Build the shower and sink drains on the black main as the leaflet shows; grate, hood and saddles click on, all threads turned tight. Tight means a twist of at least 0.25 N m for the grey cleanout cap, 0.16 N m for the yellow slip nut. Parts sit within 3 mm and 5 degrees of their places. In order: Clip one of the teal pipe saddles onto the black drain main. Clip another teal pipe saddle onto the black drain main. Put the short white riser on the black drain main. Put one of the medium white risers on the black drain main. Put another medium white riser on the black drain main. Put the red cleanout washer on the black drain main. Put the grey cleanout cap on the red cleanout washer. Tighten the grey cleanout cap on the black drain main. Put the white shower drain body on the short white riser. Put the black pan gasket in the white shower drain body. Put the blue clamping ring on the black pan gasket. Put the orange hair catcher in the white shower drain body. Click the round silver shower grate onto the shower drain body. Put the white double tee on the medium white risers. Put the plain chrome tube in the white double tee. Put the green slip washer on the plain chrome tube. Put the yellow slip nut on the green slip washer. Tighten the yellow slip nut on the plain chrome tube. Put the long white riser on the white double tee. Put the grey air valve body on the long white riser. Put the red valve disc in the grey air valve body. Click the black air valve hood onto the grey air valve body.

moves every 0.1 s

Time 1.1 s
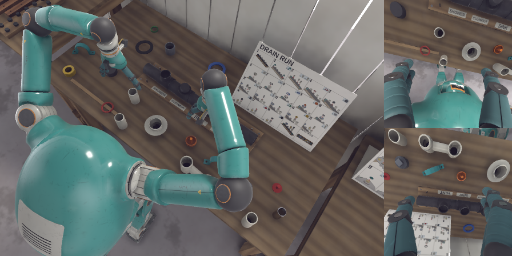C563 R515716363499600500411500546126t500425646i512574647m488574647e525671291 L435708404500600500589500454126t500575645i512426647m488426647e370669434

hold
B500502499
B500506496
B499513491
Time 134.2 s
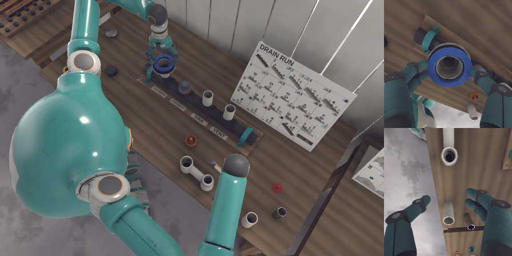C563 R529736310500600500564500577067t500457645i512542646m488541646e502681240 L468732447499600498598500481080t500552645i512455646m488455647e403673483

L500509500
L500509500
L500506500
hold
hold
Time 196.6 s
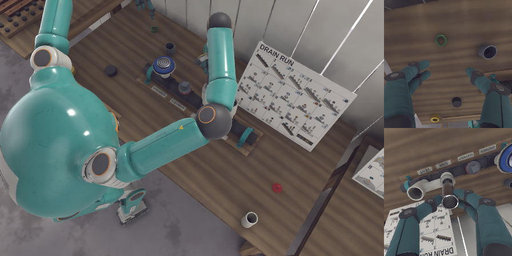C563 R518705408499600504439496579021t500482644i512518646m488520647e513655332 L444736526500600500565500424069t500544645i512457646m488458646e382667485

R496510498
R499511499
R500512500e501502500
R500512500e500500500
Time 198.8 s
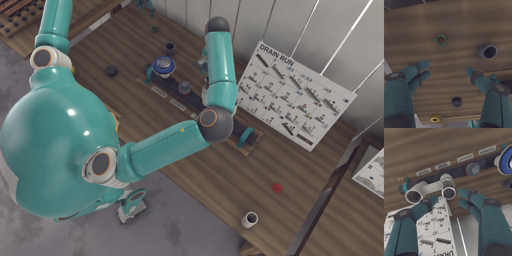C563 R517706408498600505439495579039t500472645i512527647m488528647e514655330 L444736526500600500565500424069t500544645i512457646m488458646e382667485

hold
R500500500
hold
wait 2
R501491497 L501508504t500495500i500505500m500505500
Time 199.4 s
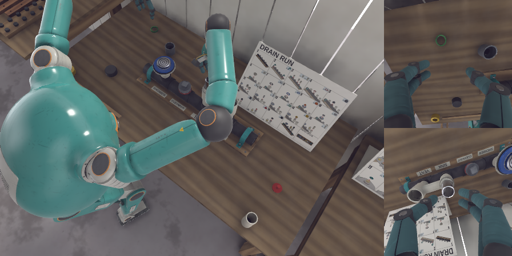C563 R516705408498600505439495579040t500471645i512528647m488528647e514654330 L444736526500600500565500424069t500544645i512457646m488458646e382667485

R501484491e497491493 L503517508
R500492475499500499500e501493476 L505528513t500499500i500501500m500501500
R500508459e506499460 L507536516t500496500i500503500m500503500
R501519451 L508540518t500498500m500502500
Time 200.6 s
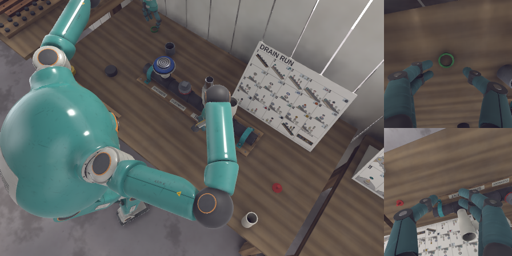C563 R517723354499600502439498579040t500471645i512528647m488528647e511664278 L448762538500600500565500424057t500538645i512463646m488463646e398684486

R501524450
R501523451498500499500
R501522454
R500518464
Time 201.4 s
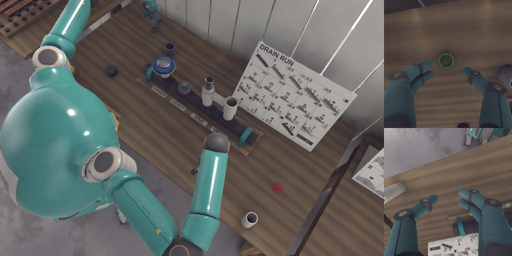C563 R517737326500600501439499579040t500471645i512528647m488528647e495673254 L448762538500600500565500424058t500538645i512463646m488463646e398683486

hold
L500508501
L500517502t500496500i500503500m500503500
L501523503t500498500i500502500m500502500
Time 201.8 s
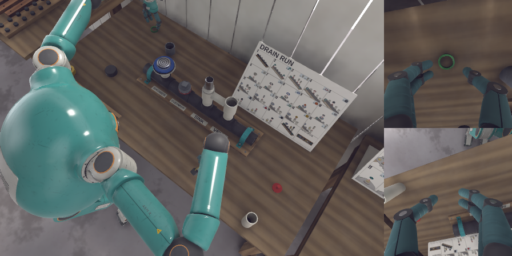C563 R517736326500600500439500579040t500471645i512528647m488528647e496673254 L448764538500600500565500424057t500538645i512463646m488463646e399686486

L500523503t500495500i500504500m500504500
L500519501t500501500i500501500m500501500
L500513500t500501500
Li500499500m500499500
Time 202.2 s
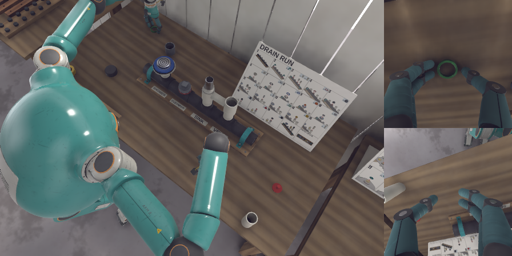C563 R517736326500600500439500579040t500471645i512528647m488528647e496673254 L448773539500600500565500424052t500535645i512466646m488466646e401691486

L500503500
hold
Lm500498501
Lt500496500i500503501m500503501
L500501499t500488500i500511501m500511501
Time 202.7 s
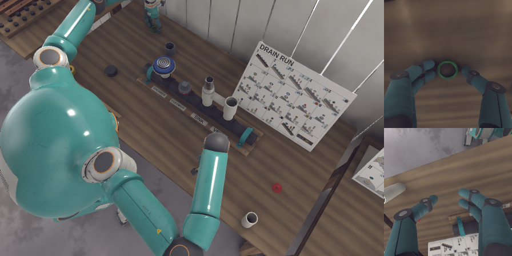C563 R517736326500600500439500579040t500471645i512528647m488528647e496673254 L448773539500600501565501424050t500534645i512467647m488467646e401691486

L500500499t500488500i500512500m500511500
Lt500489500i500512500m500512500
Lt500497499i500502499m500503499
Lt500496498i500502499m500503499
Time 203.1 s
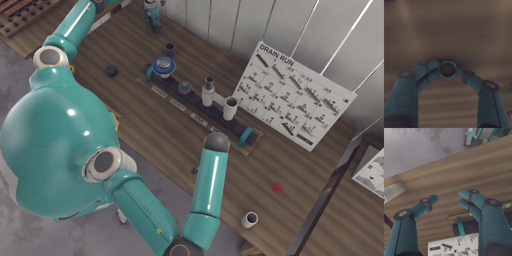C563 R517736326500600500439500579040t500471645i512528647m488528647e496673254 L448773539500600500565500424035t500526646i512475647m488474647e401691486

hold
Lt500494499i500504499m500505499
hold
L500499499
L500489499
L501477498
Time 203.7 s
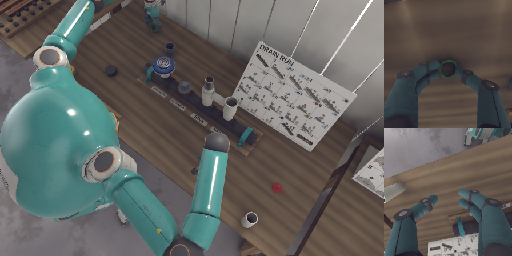C563 R517736326500600500439500579040t500471645i512528647m488528647e496673254 L448770538500600500564500424028t500522645i512477646m488477646e400690486

L505466489i500503499
Re500500500 L511460477t500498500i500503500m500503500e489465498
L517464464t500500501i500501501m500502501
L519474458t500499500m500500501
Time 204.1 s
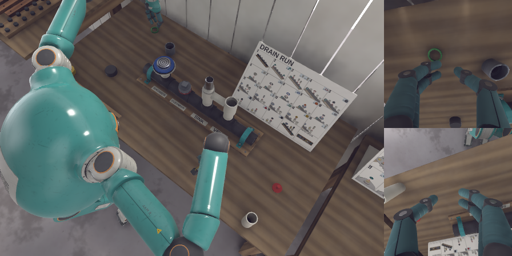C563 R517736326500600500439500579040t500471645i512528647m488528647e496673254 L453757529500600500565500424023t500520645i512479646m488479646e396677486

L512487473t500500501m500501500
R500500500 L504496492t500498500i500501500
Lt500501500i500502500
L500501501500500500500t500504500i500499500m500498500
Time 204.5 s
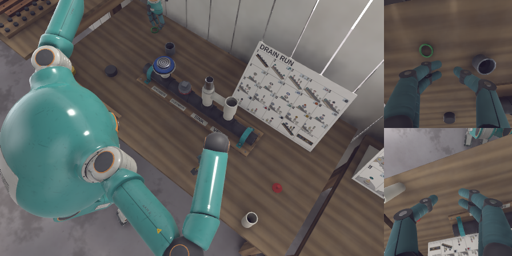C563 R517736326500600500439500579040t500471645i512528647m488528647e496673254 L456753522500600500565500424023t500520645i512480647m488480646e394673485

L497504506t500512500i500490500m500489500
L493508513t500517500i500483500m500483500
L489514523m500486500
L485518530
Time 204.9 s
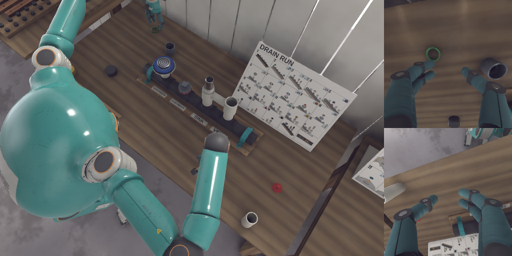C563 R517736326500600500439500579040t500471645i512528647m488528647e496673254 L453756528500600500565500424051t500535645i512467647m488466646e395676486

L486517528
L490513521
L495507512500500500500
L498502505
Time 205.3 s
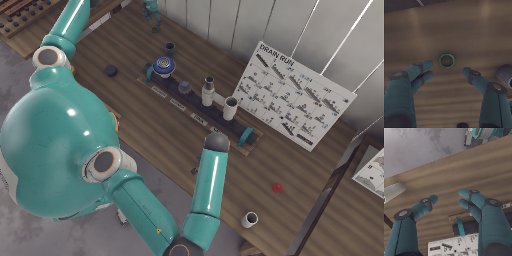C563 R517736326500600500439500579040t500471645i512528647m488528647e496673254 L449762537500600500565500424057t500537645i512463647m488463646e398683487

hold
hold
L500509500t500499500i500502500m500502500
L500518500t500497500i500503500
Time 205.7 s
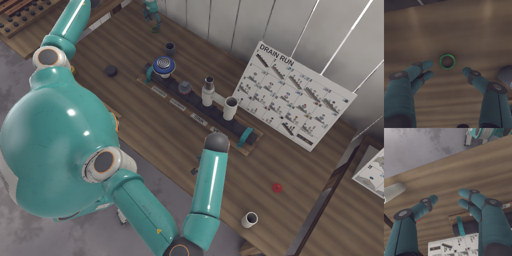C563 R517736326500600500439500579040t500471645i512528647m488528647e496673254 L448765537500600500565500424056t500537645i512464647m488464646e398684487

L501523500t500499500i500501500m500501500
L501523501m500501500
L500519501
L500513500
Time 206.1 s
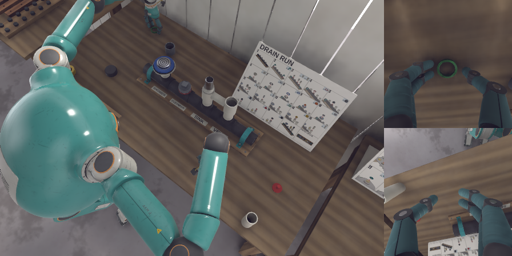C563 R517736326500600500439500579040t500471645i512528647m488528647e496673254 L449773538500600500565500424054t500536645i512465647m488465646e400690486

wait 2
L500503500
hold
Lt500496500i500504500m500504500
L501502499t500488500i500512500m500512500
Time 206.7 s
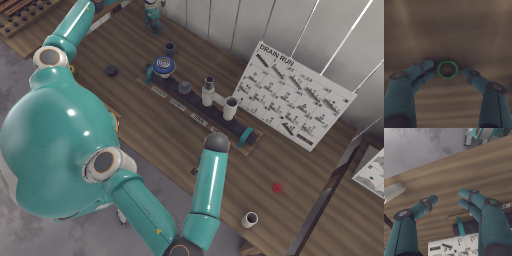C563 R517736326500600500439500579040t500471645i512528647m488528647e496673254 L449774538500600501565501424054t500536645i512465646m488465646e400690486

L501501499t500488500
Lt500488500i500512500m500512500
Lt500498500i500501500m500501500
Lt500496498i500501499m500501499
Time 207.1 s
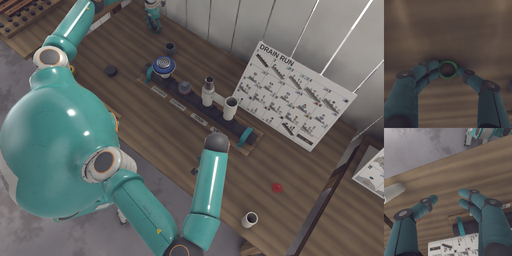C563 R517736326500600500439500579040t500471645i512528647m488528647e496673254 L449773537500600500565500424035t500527646i512475647m488474647e400690486

hold
Lt500494498i500504499m500504499
Lt500494499
L500500500
L500497500
L500494500
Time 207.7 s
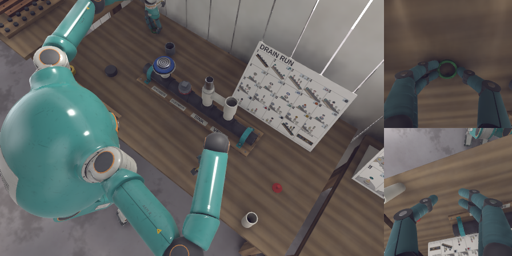C563 R517736326500600500439500579040t500471645i512528647m488528647e496673254 L449773537500600500565500424035t500526645i512475646m488474646e400690486

L499491500
L499490500
L500487500
L501486499
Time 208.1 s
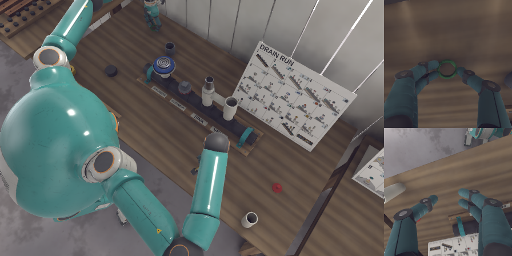C563 R517736326500600500439500579040t500471645i512528647m488528647e496673254 L449769537500600500565500424035t500526645i512474646m488474646e399687487

L500490500
hold
hold
hold
B500499501
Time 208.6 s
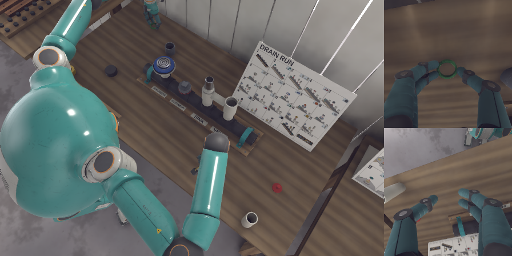C563 R517736326500600500439500579040t500471645i512528647m488528647e496673254 L449766538500600500565500424035t500526645i512474646m488474646e399686487

B500495504
B501489509
L501499499 B501484514
B501479518
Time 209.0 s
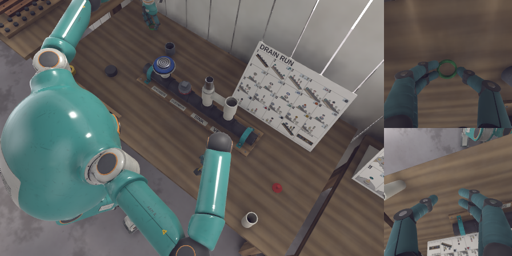C563 R520736326500600500437500577040t500471645i512528647m488528647e500673253 L447766536500600500567500425035t500526645i512474646m488474646e398686484

B501474521
B502470524
B502468527
B502466529
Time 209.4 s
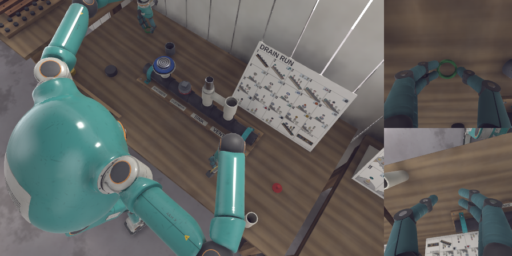C563 R527736326500600500432500573040t500471645i512528647m488528647e515673252 L442766530500600500571500430035t500526645i512474646m488474646e396686474

B502465529
B503464530
B503464530
B502466529
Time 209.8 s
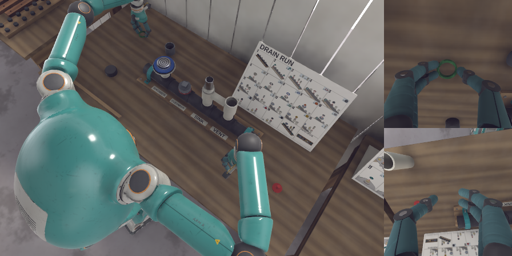C563 R540736326500600500425500566040t500471645i512528647m488528647e533673251 L434766521500600500578500437035t500526645i512474646m488474646e394686462

B502468526
B502471524
B502475521
B501479518
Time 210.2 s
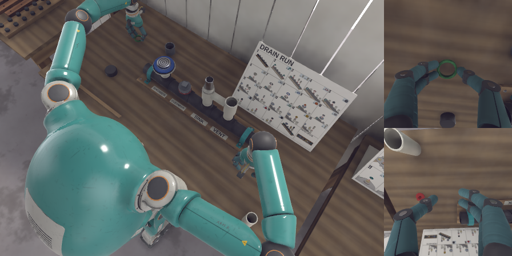C563 R550737327500600500420500560040t500471645i512528647m488528647e548673252 L430766514500600500582500443035t500526645i512474646m488474646e394686452

B501484514
B501489509
B500495504
hold
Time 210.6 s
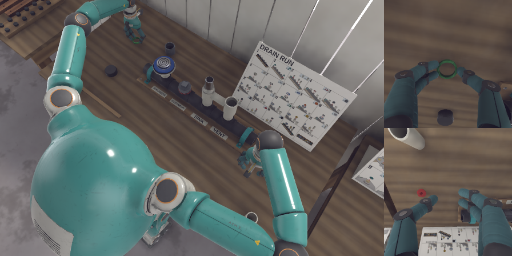C563 R554737328500600500419499558040t500471645i512528647m488528647e554673253 L428766511500600500584500446035t500526645i512474646m488474646e394686448

hold
hold
hold
L509495494
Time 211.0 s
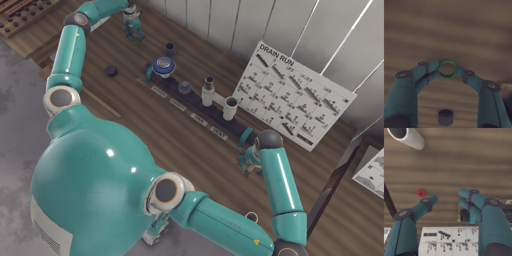C563 R553736328500600500419500558040t500471645i512528647m488528647e554673253 L428766511500600500584500446035t500526645i512474646m488474646e394686448

L519489488
L530482481
L538479476
L543476473
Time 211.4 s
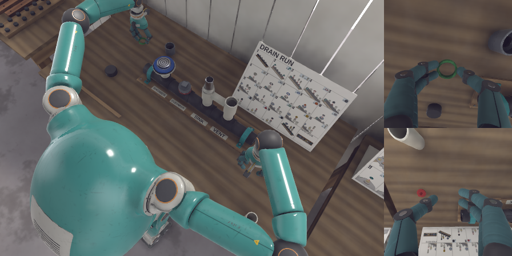C563 R553736328500600500419500558040t500471645i512528647m488528647e554673253 L437761505500600500584500446035t500526645i512474646m488474646e395680447

L544475472
L544475472e519481495
L544475471
L543474470
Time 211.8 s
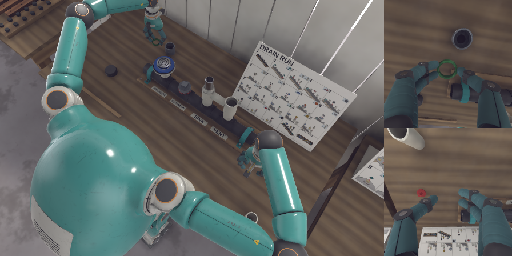C563 R553736328500600500419500558040t500471645i512528647m488528647e554673253 L459748491500600500584500446035t500526645i512474646m488474646e403672445

L541475468
L539475466
L538474465
L537474463
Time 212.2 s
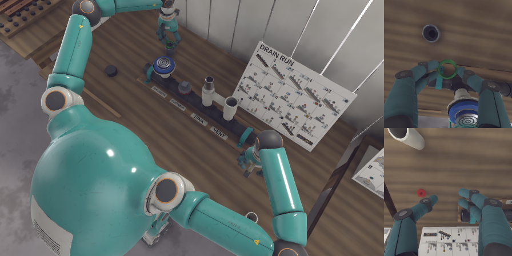C563 R553736328500600500419500558040t500471645i512528647m488528647e554673253 L476737477500600500584500446034t500526645i512474646m488474646e411666442

L535474461499500500500e522482488
L532474460
L530474459
L528475456
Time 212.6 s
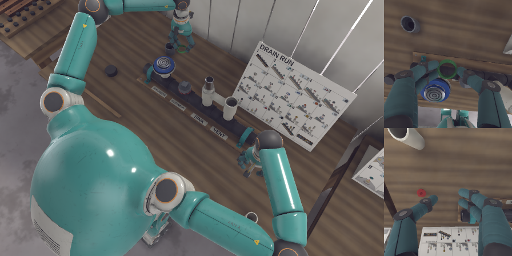C563 R553736328500600500419500558040t500471645i512528647m488528647e554673253 L491726459500600500584500446034t500526645i512474646m488474646e420658437

L525475455
L522474454
L521474451e515481482
L518475451e515480480
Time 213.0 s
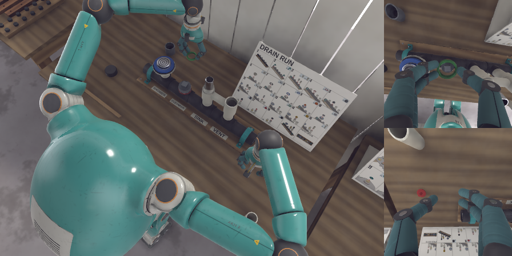C563 R553736328500600500419500558040t500471645i512528647m488528647e554673253 L501715439500600500584500446034t500526645i512475646m488474646e427651430

L517475450
L517475450
L516476450
L516481450
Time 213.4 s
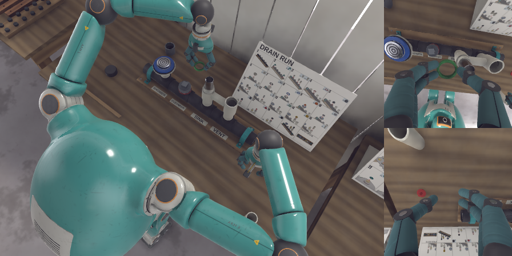C563 R553736328500600500419500558040t500471645i512528647m488528647e554673253 L508704417500600500584500446034t500526645i512475646m488474646e433644421

L516488453
L512502466
L506514482
L502513493e503500498
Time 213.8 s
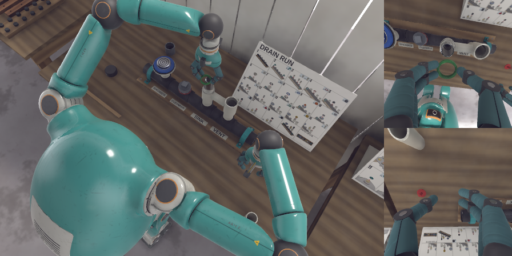C563 R553736328500600500419500558040t500471645i512528647m488528647e554673253 L513704402500600500584500446034t500526645i512475646m488474646e439642415

hold
hold
hold
L505502511
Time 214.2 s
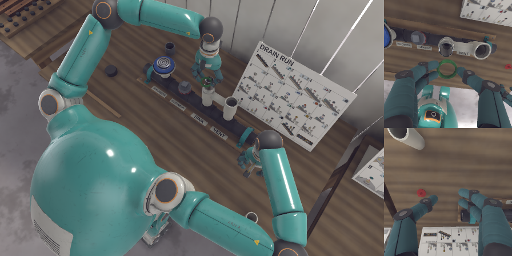C563 R553736328500600500419500558040t500471645i512528647m488528647e554673253 L513705402500600500584500446034t500526645i512475646m488474646e439642414

L509505519
L509508519
L507508513
L503509507
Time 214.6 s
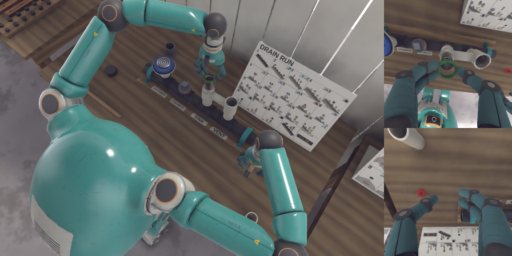C563 R553736328500600500419500558040t500471645i512528647m488528647e554673253 L517708409500600500584500446034t500526645i512475646m488474646e442646416

L501511502
L500512501
L500513500
L500518500
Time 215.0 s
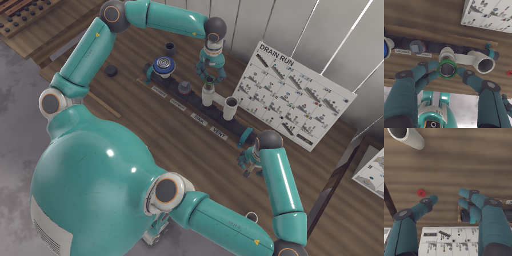C563 R553736328500600500419500558040t500471645i512528647m488528647e554673253 L517713409500600500584500446034t500526645i512475646m488474646e443648417

L500522500
L500521501
L500516500
L500508500
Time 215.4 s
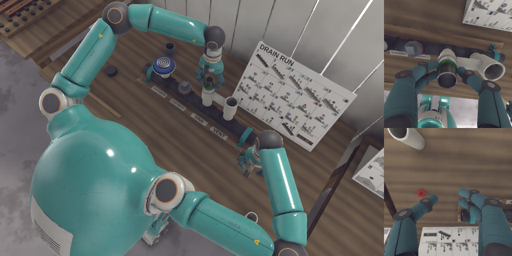C563 R553736328500600500419500558040t500471645i512528647m488528647e554673253 L517721409500600500584500446034t500526645i512475646m488474646e443651419

hold
Lt500496499m500504500
Li500503500
Lt500497500i500502500m500503500
Lt500499500i500501500m500501500
L500499500t500501500i500499500m500499500
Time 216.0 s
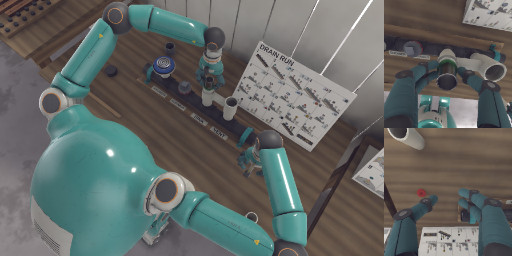C563 R553736328500600500419500558040t500471645i512528647m488528647e554673253 L517722409500600500584500446036t500527646i512474647m488474647e443651419

Lt500502500i500498500m500498500
L500497500t500503500i500496500m500496500
L500491500t500504500i500495500m500495500
L500483500t500505500i500495500
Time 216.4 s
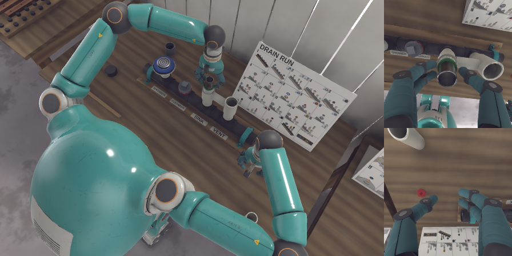C563 R553736328500600500419500558040t500471645i512528647m488528647e554673253 L517719409500600500584500446044t500530646i512470647m488469647e443651419

L500473500e497489493
L500468500e497487491
L500471499m500499500e497490493
L500479499t500501500e499493495
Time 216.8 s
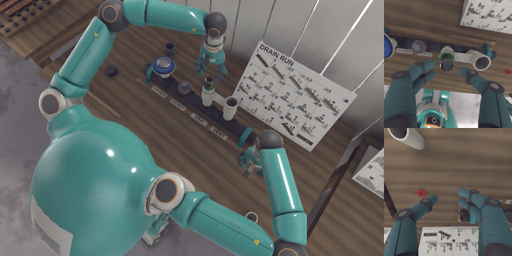C563 R553736328500600500419500558040t500471645i512528647m488528647e554673253 L517707409501600500584499446048t500533646i512468647m488468647e442646416

L500489500
hold
hold
hold
L496490501t500508500i500492500m500492500
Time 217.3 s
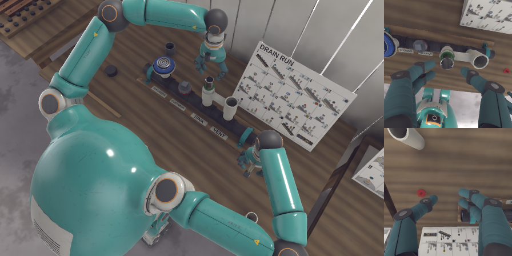C563 R553736328500600500419500558040t500471645i512528647m488528647e554672253 L517705409500600500584500446049t500534646i512468647m488468647e442645415

L489482503t500511500i500488500m500488500
L472490509i500490500m500490500
L456506515
L448516519e450503533
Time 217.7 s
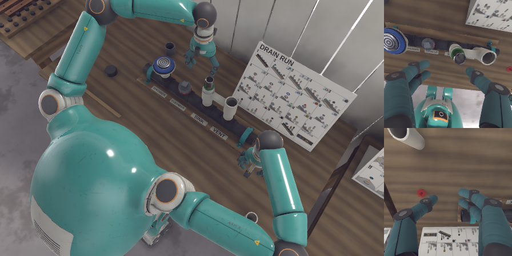C563 R553736328500600500419499558040t500471645i512528647m488528647e554672253 L506702413500600500584500446070t500544646i512457647m488457647e431642421

L447519518
L447520518
L448519517
L447521518
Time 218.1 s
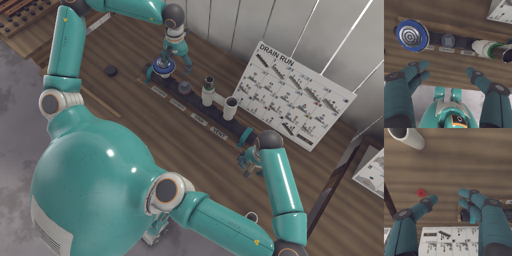C563 R553736328500600500419499558040t500471645i512528647m488528647e554673253 L483710421501600500584499446071t500544646i512456647m488456647e409645432

L447521518
L447520518e447519512
L447519518
L448520518
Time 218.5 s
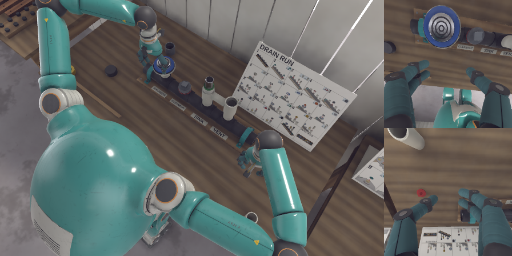C563 R553736328500600500419499558040t500471645i512528647m488528647e554673253 L460719428501600499584499446071t500544646i512456647m488456647e385653437

L447520518
L447520517
L446521517
L447520518
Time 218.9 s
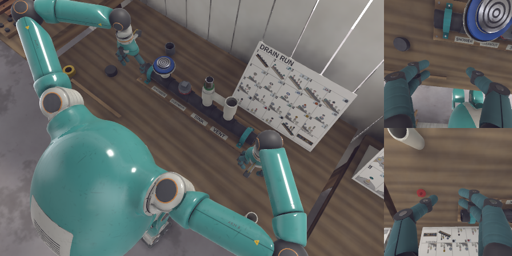C563 R553736328500600500419500558040t500471645i512528647m488528647e554673253 L436728436501600499584499446071t500544646i512456647m488456647e361663434

L448519518
L448520517501500501500
L447520518
L446520518e462522470
